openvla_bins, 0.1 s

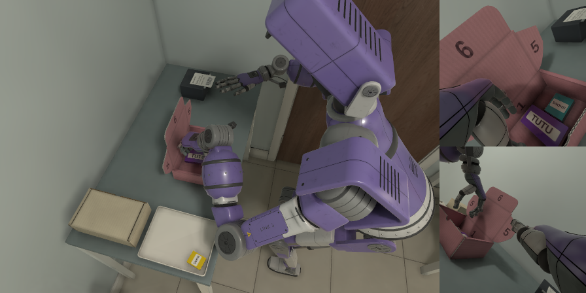R 64 -204 1145, -53 62 57, -77 -8 -63, 28, tips 55 104 74, 26 141 101, 4 153 102, -18 145 97. L -83 22 995, 0 56 83, 84 45 -30, 50, tips 15 -15 124, 21 -79 126, 4 -79 125, -12 -79 122. Base. Camera 1670, -1 -56 -83

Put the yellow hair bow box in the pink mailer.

128 128 128 128 128 128 76 128 128 128 128 126 130 128 128 128 128 128 128 125 142 118 128 137 140 135 128 128 128 128 128 128 128 128 128 128 128 128 128 128 128
